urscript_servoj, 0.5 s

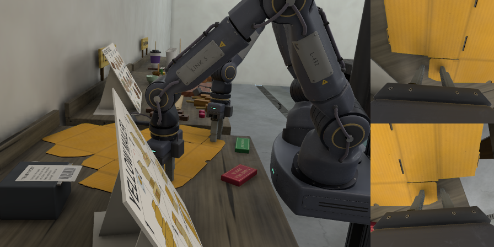R joints -18 30 1 122 -27 35 56, 364 -91 15, 2 9 -100, -23 -97 -9, 40. L joints 9 31 -2 101 -19 48 -11, 454 277 15, -2 -9 -100, -23 -97 9, 40. Torso joints 415. Base. Camera 284 1014 394, 16 -94 -29, -98 -18 5
servoj([-0.3100, 0.5250, 0.0207, 2.1297, -0.4768, 0.6023, 0.9697]) # right
rq_move(163) # right
servoj([0.1557, 0.5389, -0.0301, 1.7705, -0.3329, 0.8324, -0.1872]) # left
rq_move(163) # left
set_torso([0.415])
set_base([0.000, 0.000, 0.0000])

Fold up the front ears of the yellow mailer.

servoj([-0.3315, 0.5427, 0.0290, 2.1128, -0.4656, 0.6031, 0.9884]) # right
rq_move(161) # right
servoj([0.1342, 0.5281, -0.0252, 1.8004, -0.3277, 0.8234, -0.1605]) # left
rq_move(162) # left
set_base([0.000, 0.000, -0.0002])
